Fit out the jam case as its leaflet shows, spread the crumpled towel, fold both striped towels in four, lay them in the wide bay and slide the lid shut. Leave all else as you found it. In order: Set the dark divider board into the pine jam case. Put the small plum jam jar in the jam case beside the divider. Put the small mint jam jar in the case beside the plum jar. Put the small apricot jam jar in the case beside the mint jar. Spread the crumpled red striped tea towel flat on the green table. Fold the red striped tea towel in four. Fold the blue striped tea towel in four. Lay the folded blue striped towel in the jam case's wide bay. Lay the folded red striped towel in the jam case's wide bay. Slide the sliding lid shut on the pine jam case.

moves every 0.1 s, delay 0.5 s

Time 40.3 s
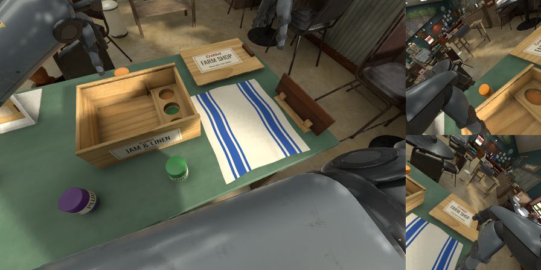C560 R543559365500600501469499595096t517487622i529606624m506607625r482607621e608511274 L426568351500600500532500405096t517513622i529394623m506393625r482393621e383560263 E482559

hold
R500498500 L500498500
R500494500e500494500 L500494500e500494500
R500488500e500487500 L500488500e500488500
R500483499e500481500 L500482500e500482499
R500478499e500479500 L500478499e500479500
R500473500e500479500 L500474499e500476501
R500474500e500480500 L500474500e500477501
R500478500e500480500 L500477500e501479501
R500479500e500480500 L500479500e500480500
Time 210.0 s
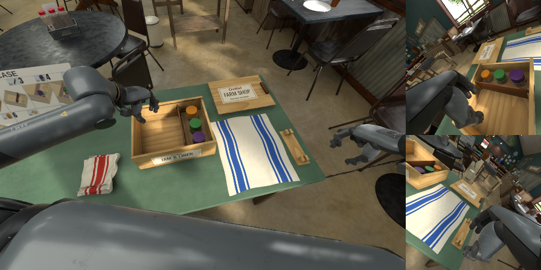C559 R603608302500600499478501598040t517518624i526575625m506575625r487540567e614565189 L449611339500600500454499411041t517482623i526425624m506425624r487460566e373565255 E508558

B504498535
B504498527
B503498520
B502498512
R501500499 L501500500 B501498505
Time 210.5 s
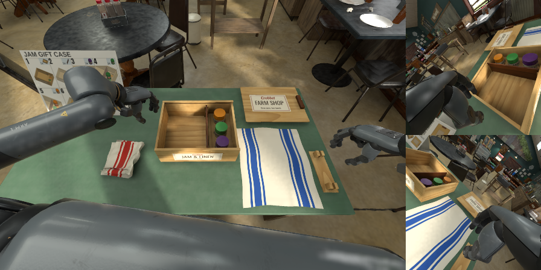C559 R603608302500600499478501598040t517518624i526575625m506575625r487540567e614565189 L449611339500600500454500411041t517482623i526425624m506425624r487460566e373565255 E508558

hold
hold
hold
hold
hold
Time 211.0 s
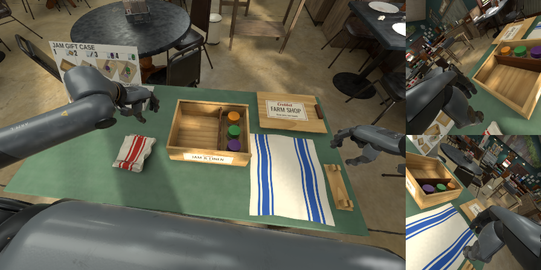C559 R603609301500600499478501598040t517518624i526575625m506575625r487540567e614565189 L449610339500600500454499411041t517482623i526425624m506425624r487460566e373565255 E508558

hold
hold
R504510500500503500500t500496500i500504500m500504500 L509501498500499500500t500505500i500495500m500495500 B500500500
R508520501500505500500t500490500i501510500m500510500 L517503496t500510500i501490500m500490500e505515509
R508522502500506500500 L519503496500499500500e516549504
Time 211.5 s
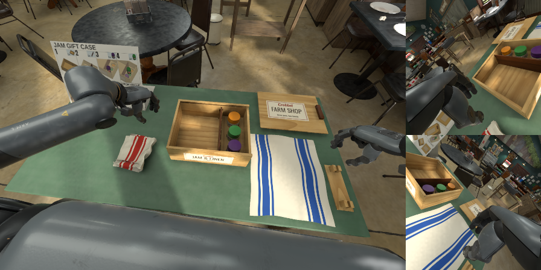C559 R603609301500600499478501598040t517518624i526575625m506575625r487540567e614565189 L449610339500600500454499411041t517482623i526425624m506425624r487460566e373565255 E508558

R507518502501505500500 L517503496500499500500t500506500e530575498
R506516501501504500500 L516503496500498500500e539574497
R505516500500504500500 L515503495e536553499
R506516501500504500500 L516503496500499500500e528534501
R508520501500506500500 L520503495500499500500e524524504
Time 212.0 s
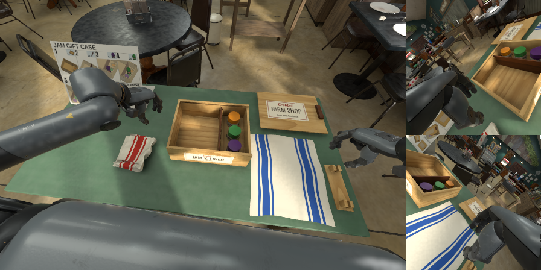C559 R605613301500600499482501598047t517515624i526579625m506579625r487540567e614566189 L453611339500600500454500411049t517486623i527421624m506420624r487460566e374568257 E508558

R513533502500510499500 L537507491500497500500e526521513
R518547503501513499500 L554510487501495500500e530519523
R520554504501514500500 L562511485501495500500
R517553503501512500500 L563511484500495500500
R509545502501507500500 L562512484500495500500
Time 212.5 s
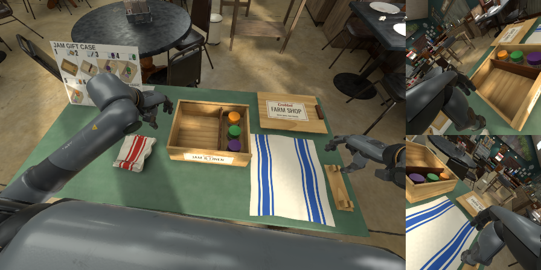C559 R608622302499600500490500600060t517509624i527585625m506585625r487540567e613568189 L461613337500600500457500410060t517492623i527415624m506415624r487460566e391599257 E508558

R503536500 L561512483500495500500
R500527500 L560512483501495499500
R500521499 L561512483501495499500
R500511500 L562511484500495500500e553505513
L562511484500495500500e554501511
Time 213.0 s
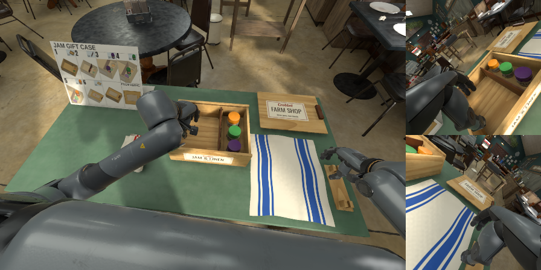C559 R617646304500600500512500599060t517509624i527585625m506585625r487540567e609581191 L488618330500600500465500406060t517492623i527415624m506415624r487460566e408609268 E508558

L561512485501494499500e553499506
L560513484501494499500e553496501
L559516484500495499500e550491503
L555524486500495499500e540482514
L540539490e523479524
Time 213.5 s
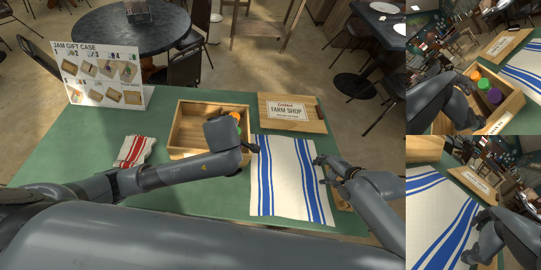C559 R618659304500600501514499599060t517509624i527585625m506585625r487540567e605588193 L521625322499600501474500403060t517492623i527415624m506415624r487460566e436615277 E508558

L523550495500499499500e509480525
L508550499e501485521
L500543501e498489516
L498534501e498492512
L498524501e500493509
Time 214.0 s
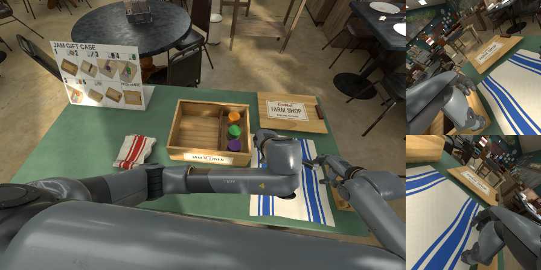C559 R618659304500600501514499599060t517509624i527585625m506585625r487540567e605588193 L553633313499600502485501401060t517492623i527415624m506415624r487460566e463610282 E508558

L499512501e500496505
L499504500e500499502
hold
hold
hold
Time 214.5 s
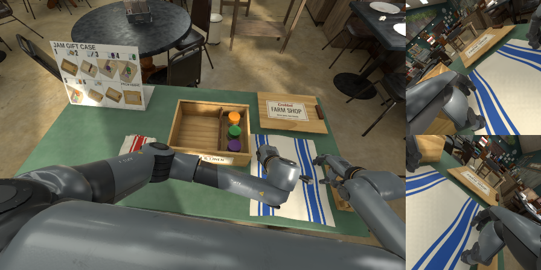C559 R618659304500600501514499599060t517509624i527585625m506585625r487540567e605588193 L560656312500600502486502401060t517492623i527415624m506415624r487460566e466602291 E508558

hold
R499502500 L501502500
R498505500 L503505500
R498508500 L504507499
R499509500 L502508499
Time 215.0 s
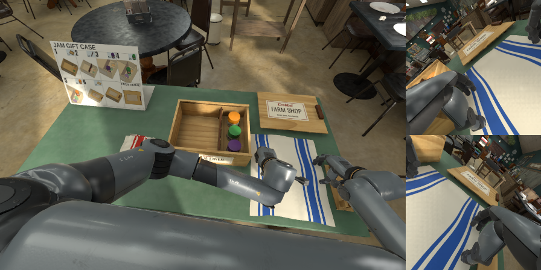C559 R618659304500600501514499599060t517509624i527585625m506585625r487540567e605588193 L560659312500600502486502401060t517492623i527415624m506415624r487460566e466601293 E508558

R500507500 L500507500
R500505500 L500505500
R500506500 L500505500
hold
R500505499 L500505501
Rt500501500
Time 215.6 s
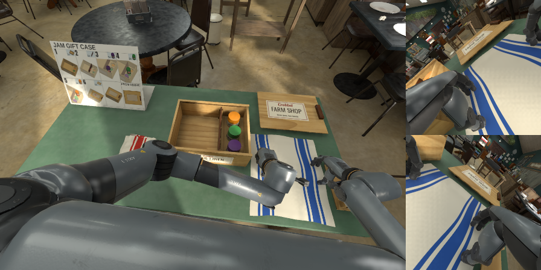C559 R617662304500600501514499599060t517509624i527585625m506585625r487540567e604590194 L561662312500600502486502401060t517492623i527415624m506415624r487460566e467601291 E508558

Ri500501499m500502500 Lt501500501
hold
Rt500502501m500501501 Lt501498501i500501501m500500501
Rt500506500i499494500m500495500 Lt501495500i499506500m500505500
Lt501496500i499505500m500505500
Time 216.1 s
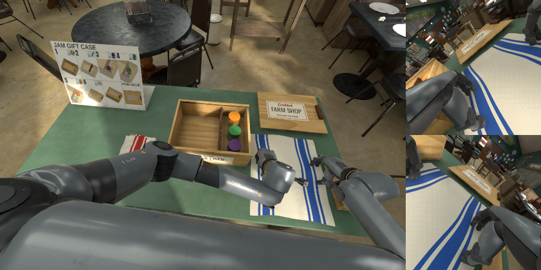C559 R617662305500600501514499599060t517508623i527584625m506584624r487540567e605590195 L562663312500600501486501401060t516491623i527415624m506415624r487460566e468602291 E508558

Rt500504500i499494501 Li500504500m500505500
R501506500t501505500i500495500m500496500 Lt501495500i500505500m500505500
Rt501505500i500495500m500496500 Lm500505500
R501505500i500495500m500496501 Li500505500m500505500
Ri500495500m500496500 Li500505500m500505500
Rt501505500i500495500m500496500 Lt501495500i500505500m500505500
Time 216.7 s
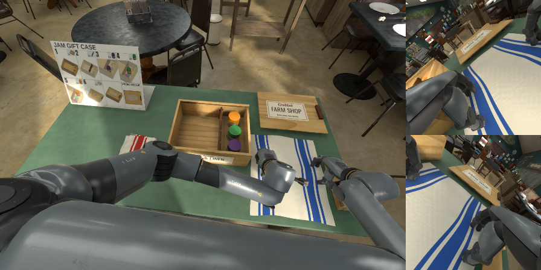C559 R617662305500600501514499599054t516510623i527580624m506581624r487540567e605590195 L562663312500600501485501401055t516490624i527420625m506419624r487460566e468602292 E508558

R501506499t500505500i500495500m500495500 Lt501494500i500505500m500505500
Ri500495500 L499504502i500505500m500505500
Rt500506500i500495500m500496500 Lt501494500i500505500m500505500
R501505499i500495500m500496500 L500505502t500494500i500505500m500505500
Rt501506500i500495500m500496500 Lt500493500i500505500m500505500
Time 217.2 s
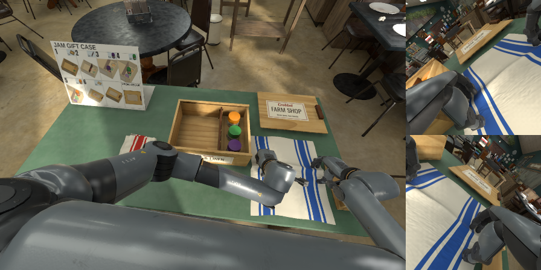C559 R617662305500600501514499599047t516512623i526574625m506576624r487540567e605590195 L562663312500600501485501401048t516490624i526426625m506425625r487460566e468602291 E508558

Rt501506500i500495500m500496500 Lt501493500i499505500m500505500
R501506500t501506500i500495500m500496500 Lt501493500i499505500m500505500
Rt501506500i499495500m500496500 Lt501493500i499506500m500505500
Rt501506500i499494500m500496500 Lt501492500i499506500m500505500
R501505499t501507500i499494500m500496500 L499506502t501492500i499506500m500505500
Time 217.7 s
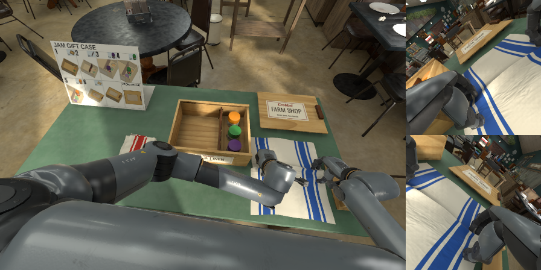C559 R617662305500600501514499599038t516515624i525568625m506570624r487540567e605590195 L562663312501600501485501401039t516488624i525433625m506433625r487460566e468602291 E508558

Rt500507500i499494500m500496501 Lt501492500i499507500m500505500
R501506499t500507500i499494500m500496501 L499505502t501491500i499507500m500505500
Rt500507500i499493500m500495500 Lt501491500i499508500m500505500
Rt500508500i499493500m500494500 L499506502500499501500t501491500i499508499m500506500
Rt500508500i499492499m500494500 Lt501491499m500506499
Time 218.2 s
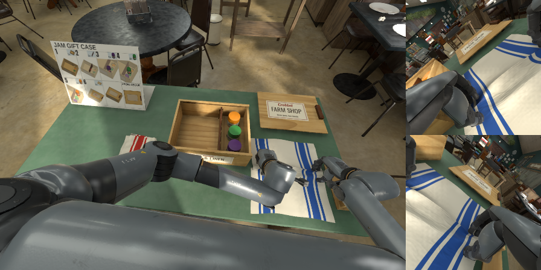C559 R617662305500600501514499599027t517519624i525561625m506564624r487540567e605590195 L562663312501600501485501401027t516483624i525440625m506440625r487460566e468602291 E508558

Rt500508499m500494499 L499505502t500490500m500506500
R502506500t500502500m500494500 Lt500489499
R502505501m500495500 Lt500490499i500501500
Rt500500499m500495500 L499506503t501489499
Rt501512497i500497499m500497498r500500499 Lt501489499
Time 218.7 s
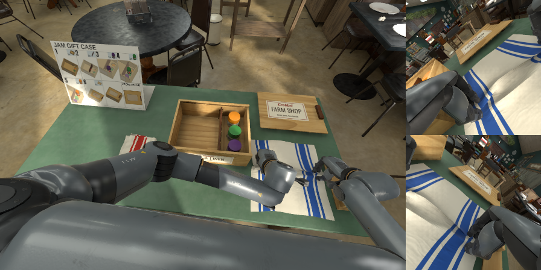C559 R617662305500600501514499599012t516526624i524553626m506557625r487540567e605590195 L562663312501600501486501401011t516477624i524450625m506448625r487460566e468602291 E508558

Rt502525493i499491497m500492495r500500497 Lt501493498i500499500m500501499
R501505500t504536486i499485493m500488491 L499505503t502479494i499507497m500507496r500500499
R501505500t504534485i499484492r500500497 L499505503t504468487i499513494m500513492r500500497
R501506500i499483492m500487492r500500497 Lt505460482i499516492m500516489
Rt504533485r500500497 L499505502r500500497
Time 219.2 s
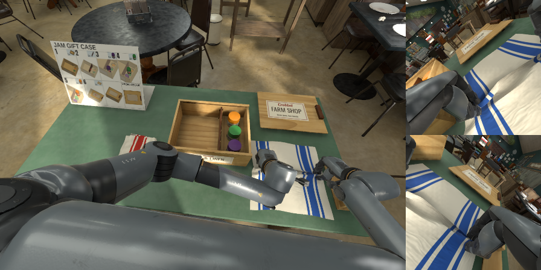C559 R617662305500600501514499599005t517527624i524549624m506549625r487540567e605590195 L562662312501600501486501401002t516471625i524452624m506452625r487460566e468602291 E508558

R501505500t504533485r500500497 Lt505464483r500500497
Rt504534485i499482492m500486492r500500497 Lt506467484m500514491
Rm500485492 L499505501r500500497
Rt505535485r500501497 Lr500500497
Rt505536484m500485491 L499506501
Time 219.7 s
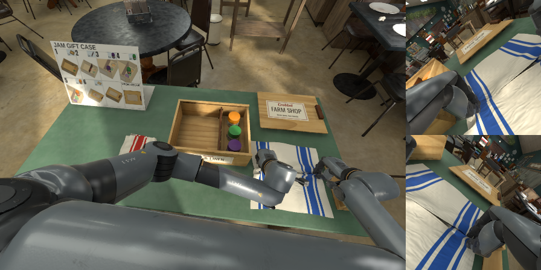C559 R617662305500600501514499599000t517533623i524548624m506548623r487540562e605590195 L562663312500600501486501401000t515465624i523458622m506453625r487460564e468602291 E508558

Lr500499498
R501506500r500501499 L499505502r500499498
hold
Rr500501499 L499506502r500499499
hold
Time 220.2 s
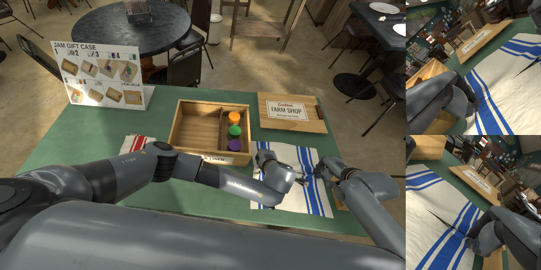C559 R617662305500600501514499599000t517533623i524548624m506548624r487541558e605590195 L562663312500600501486501401000t515463623i523457622m506454624r487460559e468602291 E508558

Lr500498499
R501505499
L499505502
R501506500
hold
hold
L499506502
R501505499
hold
R501506500 L499505501
hold
hold
L499506502
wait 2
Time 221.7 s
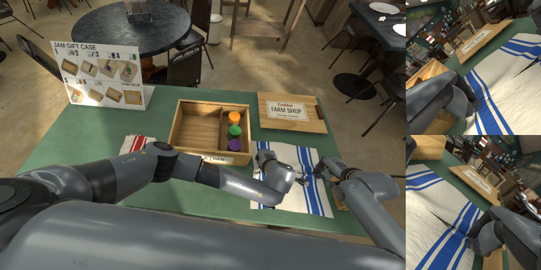C559 R617662305500600501514499599000t517533624i524548624m506548624r486542556e605590195 L562663312500600501486501401000t514463623i523457622m506454624r486457556e468602291 E508558

hold
R501498501499500500500 L499498503e499494507
R501490502 L499490504e500488514
R502485503 L500485504499500501500e501484517
R501485502 L499484502e501484515
R500490501499500500500 L499489501e501489509
R500496500
L500500500
hold
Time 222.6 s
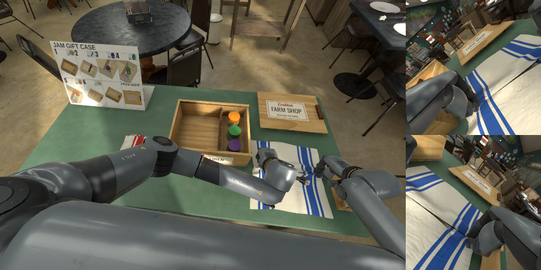C559 R617660304500600500514500599000t517533624i524548624m506548624r486542556e605589194 L561660312500600501486501401000t514461623i523456623m506454624r486457556e467599293 E508558

hold
hold
L499500493499500500500
L499501487
L500505488499500500500e502501499
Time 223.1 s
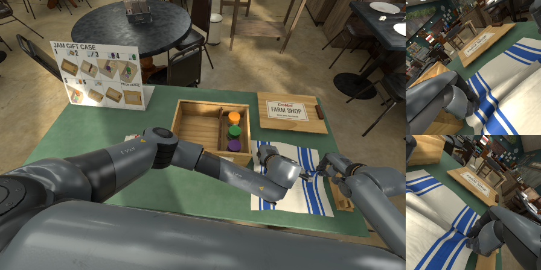C559 R617657305500600499514501599000t517533624i524548624m506548624r486542556e606587194 L561657313500600500486500401000t514461623i523456623m506454624r486457556e468595297 E508558

L500508491e503497501
L500510495e503496502
L499511499e503496502
L499508501
hold
hold
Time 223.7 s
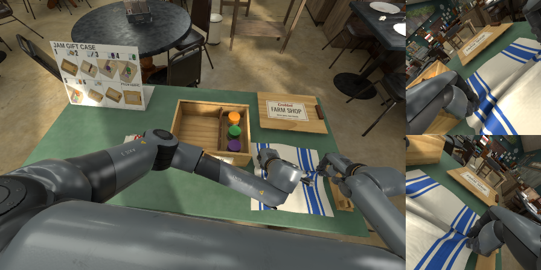C559 R617656305500600499514501599000t517533624i524548624m506548624r486542556e606587194 L561657309500600499486499401000t514461623i523456623m506454624r486457556e468596297 E508558

hold
hold
hold
Lt506472487i499511495m500512492r500501501
Lt504489495i501494501m500495498r500502504
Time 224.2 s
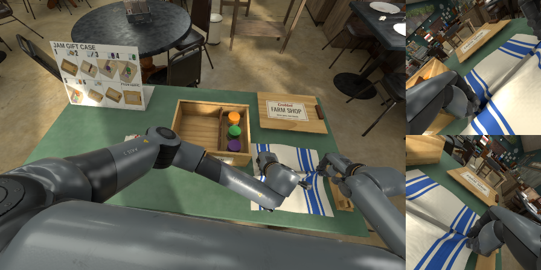C559 R617657305500600499514501599000t517533624i524548624m506548624r486542556e606587194 L561661308500600499486499401000t514461623i523456623m506454624r486457556e470594297 E508558

Lt503517501i503472503m500476501r500502507
Lt501528501i504460502m500465502r500500507
Lt500531502m500467502r500500506
Lt500520500i502482498r500501504
hold
Li500499499
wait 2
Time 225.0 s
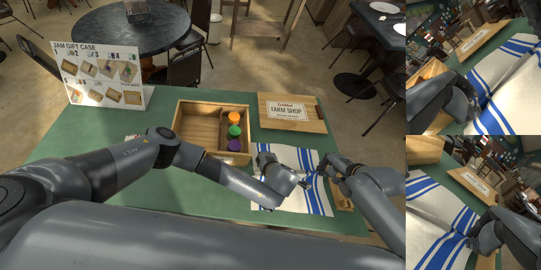C559 R617657305500600499514501599000t517533624i524548624m506548624r486542556e606587194 L561661308500600499486499401035t516478624i526425626m506428626r487458563e470594297 E508558

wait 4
L500501500
L500503500
L500504500
L499504500
L499503500
hold
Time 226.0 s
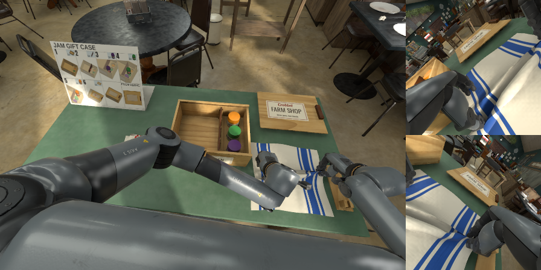C559 R617657305500600499514501599000t517533624i524548624m506548624r486542556e606587194 L561661308500600499486499401060t517491623i527415624m506415625r487460566e470594297 E508558

L500503502
L501502508
L501502514m500499500
L501502517
L501502518m500497500
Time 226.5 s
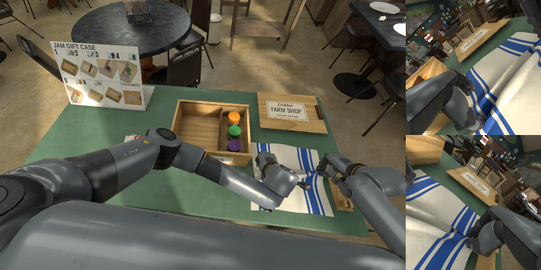C559 R617657305500600499514501599000t517533624i524548624m506548624r486542556e606587194 L561663308500600499486499401060t517491623i527415624m506415625r487460566e470595297 E508558

L501502517
L501502517m500497501
L501502518i500499501
L501502516
Lm500497501
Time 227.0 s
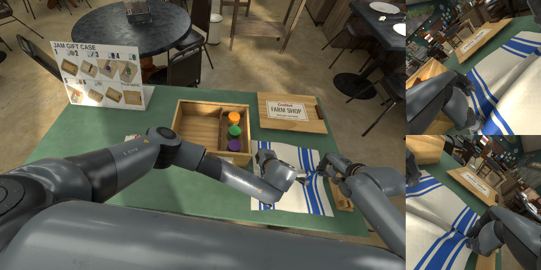C559 R617657305500600499514501599000t517533624i524548624m506548624r486542556e606587194 L562663312500600499486499401059t517491623i527415624m506417624r487460566e470594298 E508558

hold
Li500498500
Li500498500
L500498501
L499492501e500493506
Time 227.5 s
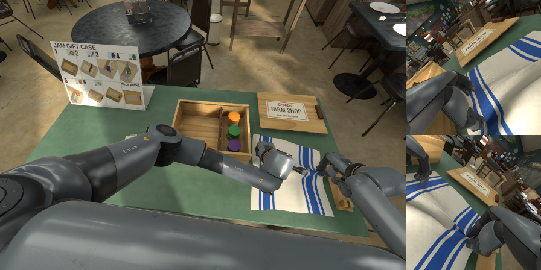C559 R617657305500600499514501599000t517533624i524548624m506548624r486542556e606587194 L563663321500600499486499401059t517491623i527416625m506415624r487460566e471593299 E508558

L499489497499500500500m500501500e498492508
L498491489
L498496483i500501499
L498501483
L499503487
L500502493
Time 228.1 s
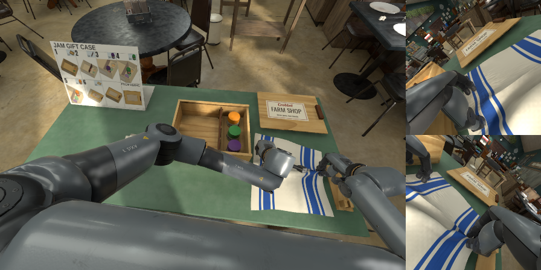C559 R617657305500600499514501599000t517533624i524548624m506548624r486542556e606587194 L563661321500600499486499401061t517491623i527414625m506413625r487460566e470592299 E508558

hold
hold
L499500500
L499503500
L500506500
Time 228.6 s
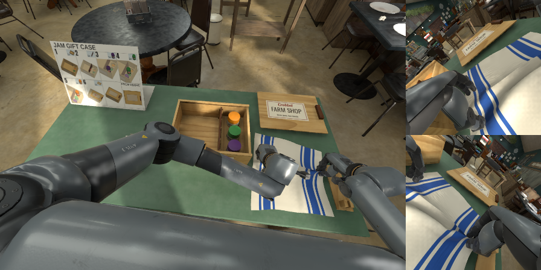C559 R617656305500600499514501599000t517533624i524548624m506548624r486542556e606587194 L562660314500600499486499401060t517491623i527415624m506414625r487460566e470592300 E508558

L500507500
L500507500
L500507500
L500506499
hold
L500504500i500500501m500501501
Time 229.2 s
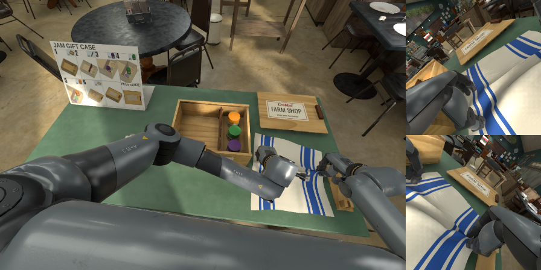C559 R617656305500600499514501599000t517533624i524548624m506548624r486542556e606587194 L562661314500600498486498401060t517491623i527415624m506414625r487460566e470593299 E508558

hold
hold
Li500499500
hold
hold
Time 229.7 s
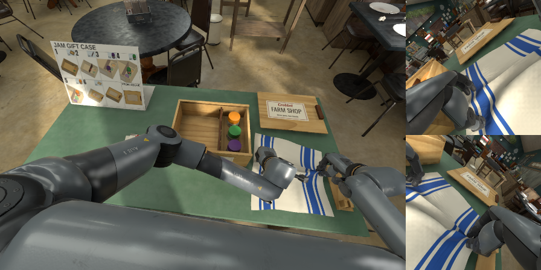C559 R617656305500600499514501599000t517533624i524548624m506548624r486542556e607587194 L562663314500600500486500401060t517491623i527415624m506414624r487460566e471593298 E508558

L499504500499500500500m500501500
L499504500500500500500
hold
L500504500
Lm500501501
L499504500500500500500t501500501
hold
Lm500501501
Lt501499500i500501500m500503500
Lt500496500i500505500m500506500
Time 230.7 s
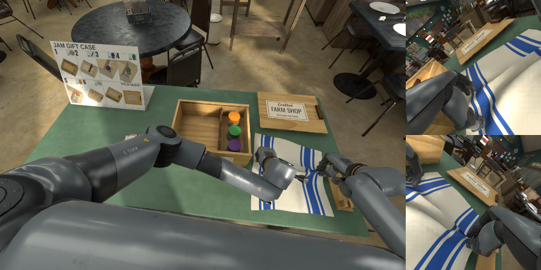C559 R617656305500600499514501599000t517533624i524548624m506548624r486542556e607587194 L562663314500600500486500401060t516491623i527415625m506415624r487460566e470594298 E508558

hold
Li500505500m500505500
Lt501496500i500505500m500505500
Lt501496500i500505500m500505500
Li500505500m500505500
Lt501495500i500505500m500505500
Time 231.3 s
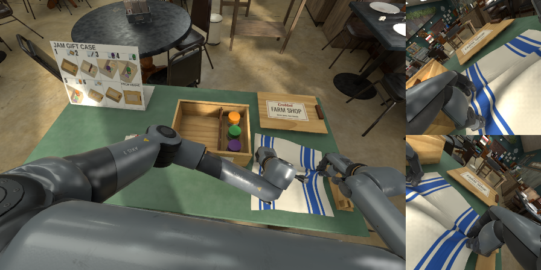C559 R617656305500600499514501599000t517533624i524548624m506548624r486542556e607587194 L562663314500600501486501401057t516491624i527417625m506418625r487460566e470594298 E508558

Li499505500m500505500
Lt501495500i499505500m500505500
Lt501495500i499506500m500505500
Lt500494500i499506500m500505500
Li499506500m500505500
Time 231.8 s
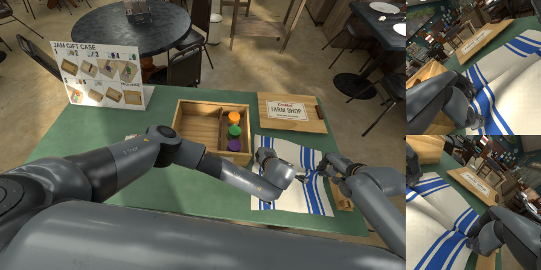C559 R617656305500600499514501599000t517533624i524548624m506548624r486542556e607587194 L562663314500600500486500401049t516489624i526424625m506424625r487460566e470594298 E508558

Lt500494500i499506500m500505500
Lt500494500i499507500m500505500
Lt501494500i499507500m500505500
L499504500t501494500i499507499m500505500
Lt501494500i499508499m500505500
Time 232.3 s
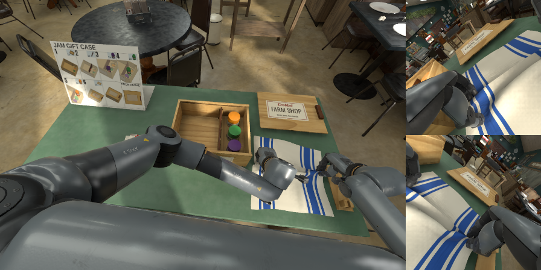C559 R617656305500600499514501599000t517533624i524548624m506548624r486542556e607587194 L562663314500600501486501401038t516485624i526430625m506432625r487460566e470594298 E508558

Lt500494500i499507500m500505500
Lt501493500m500505500
Lt501493500i499506500m500505500
L499505501t500493500i499507500m500505500
Lt500493500i499507499m500505500
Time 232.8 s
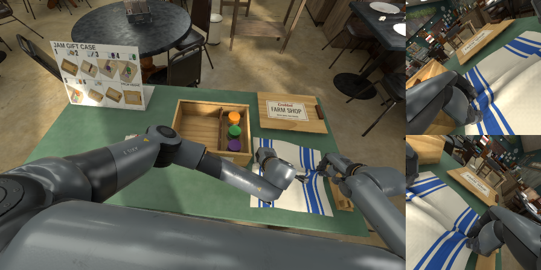C559 R617656305500600499514501599000t517533624i524548624m506548624r486542556e607587194 L562663314500600501486501401024t516479624i525439625m506439625r487460566e470594298 E508558

Lt500492500i499506499m500505500
L498504502t501491500m500506500
Lt501490499
L498505503t501493498m500501499
Lt502482495i499506498m500506497r500500499
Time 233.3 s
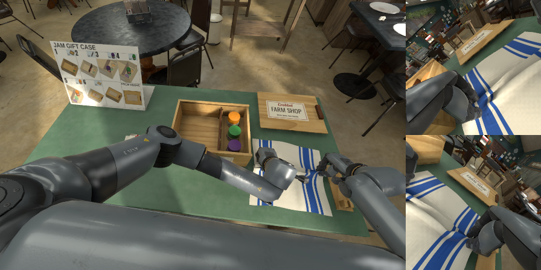C559 R617656305500600499514501599000t517533624i524548624m506548624r486542556e607587194 L562663313500600500486500401010t516473624i524447625m506446625r487460566e470594298 E508558

Lt504471489i499513494m500512493r500500497
L498504502t506461482i499518491m500517489
Lt506462483r500500497
L499504501m500516490r500500497
hold
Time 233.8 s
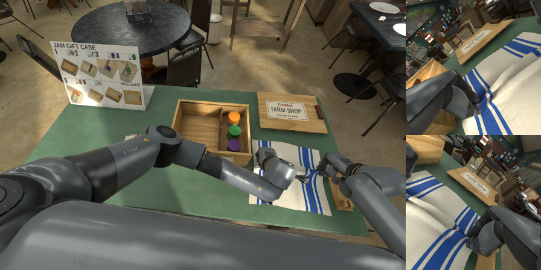C559 R617656305500600499514501599000t517533624i524548624m506548624r486542556e607587194 L562662313500600500486500401002t516469625i524452624m506451625r487460566e470594298 E508558

Lr500500497
L498505501r500500497
hold
Lr500499498
Lr500499498
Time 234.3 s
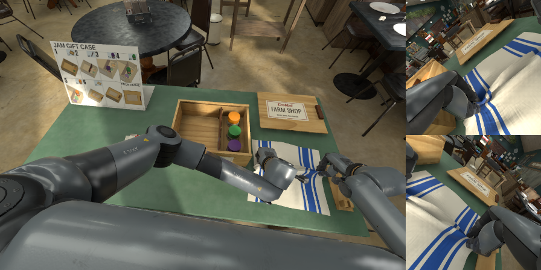C559 R617656305500600499514501599000t517533624i524548624m506548624r486542556e607587194 L562663314500600500486500401000t516466624i524451624m506452625r487460562e470594298 E508558

hold
Lr500499499
hold
Lr500499499
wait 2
L499504501
hold
L499505501
hold
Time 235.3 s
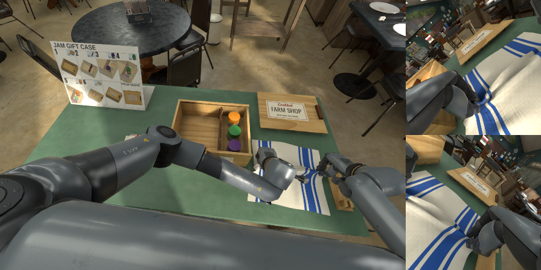C559 R617656305500600499514501599000t517533624i524548624m506548624r486542556e607587194 L562663314500600501486501401000t516466624i524451625m506452625r486458556e470594298 E508558

hold
hold
hold
L498504501
hold
L499505501
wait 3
R501493507 L499493508e501488510
R501485515 L500480515e501480516
R502477522501500500500 L502466522500499501500e499478517
R502473526501499500500 L502458525499499501500e498480515
R502468530 L502455529e498480514
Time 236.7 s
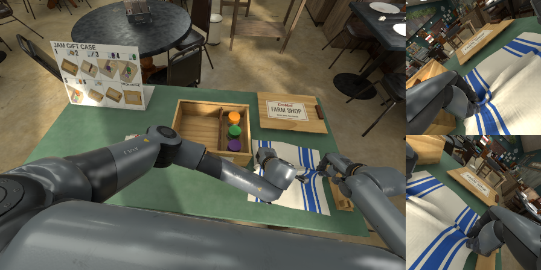C559 R617656305500600499514501599000t517533624i524548624m506548624r486542556e607587194 L562663314500600501486501401000t516466624i524451625m506452625r486458556e470594298 E508558

R503465534500499500500 L503457532500499500500e499480512
R504465537 L503461536e501480511
R504465539500499500500 L504463537500499500500e503480510
R503467537 L504466536
R503469533500499500500 L503469532500499500500
